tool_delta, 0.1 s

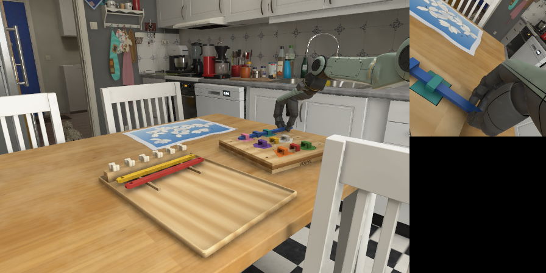R 308 268 1038, -4 100 4, -52 -6 85, 10, tips 20 42 148, 30 71 150, 8 71 150, -13 51 67. Camera 321, -1 28 96, 100 2 0

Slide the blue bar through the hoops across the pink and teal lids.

R527501500500500500490t503524491i498487496m499489495r500500500
